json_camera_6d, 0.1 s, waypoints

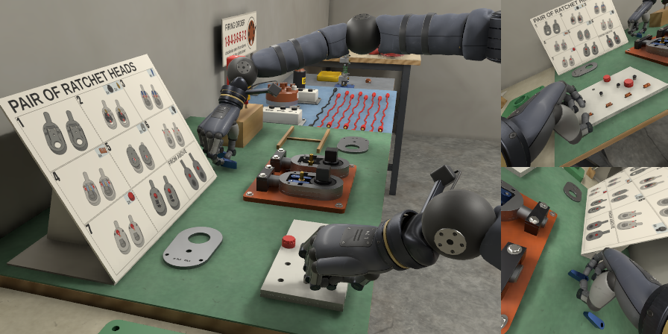R -64 -7 1142, 0 93 36, -55 30 -78, 2, tips 18 34 106, 18 57 108, 6 44 68, -10 40 60, -21 39 54. L 112 156 683, -8 72 69, 91 33 -24, 4, tips 18 -33 106, 18 -61 108, 6 -43 74, -10 -40 66, -22 -39 60. Base. Camera 422, 0 -93 -37
{"right": {"position": [-0.064, -0.007, 1.142], "rotation": [0.837, 0.198, -0.510, -0.548, 0.304, -0.780], "gripper": 0.002, "thumb": [0.018, 0.034, 0.106], "index": [0.018, 0.057, 0.108], "middle": [0.006, 0.044, 0.068], "ring": [-0.010, 0.040, 0.060], "little": [-0.021, 0.039, 0.054]}, "left": {"position": [0.112, 0.156, 0.683], "rotation": [0.402, -0.609, 0.683, 0.912, 0.334, -0.239], "gripper": 0.004, "thumb": [0.018, -0.033, 0.106], "index": [0.018, -0.061, 0.108], "middle": [0.006, -0.043, 0.074], "ring": [-0.010, -0.040, 0.066], "little": [-0.022, -0.039, 0.060]}, "base": [0.000, 0.000, 0.000]}

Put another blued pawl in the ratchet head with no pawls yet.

{"right": {"position": [-0.004, -0.046, 1.105], "rotation": [0.882, 0.175, -0.438, -0.472, 0.319, -0.822], "gripper": 0.000, "thumb": [0.018, 0.037, 0.105], "index": [0.019, 0.053, 0.106], "middle": [0.006, 0.045, 0.065], "ring": [-0.010, 0.041, 0.058], "little": [-0.021, 0.040, 0.053]}, "left": {"position": [0.113, 0.155, 0.683], "rotation": [0.407, -0.606, 0.683, 0.909, 0.338, -0.243], "gripper": 0.004, "thumb": [0.018, -0.034, 0.106], "index": [0.018, -0.061, 0.108], "middle": [0.006, -0.043, 0.074], "ring": [-0.010, -0.040, 0.066], "little": [-0.021, -0.039, 0.060]}, "base": [0.000, 0.000, 0.000]}
